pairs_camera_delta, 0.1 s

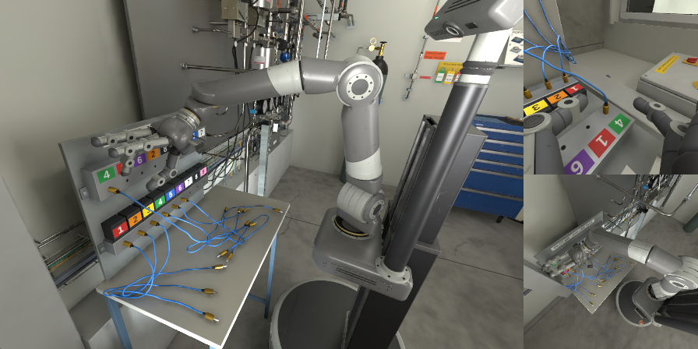R -300 5 586, -53 81 -27, -18 -41 -89, 70, tips 0 -47 174, 30 125 157, 0 46 176, -30 124 157. Camera 1353, 6 -89 -45

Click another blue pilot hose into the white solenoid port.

position x=+25 y=-5 z=+4 rotation rx=+3.3 ry=+7.6 rz=+2.0 grip=-1 thumb thumb_x=+0 thumb_y=+0 thumb_z=+0 index index_x=+0 index_y=+0 index_z=+0 middle middle_x=+0 middle_y=+0 middle_z=+0 ring ring_x=+0 ring_y=+0 ring_z=+0
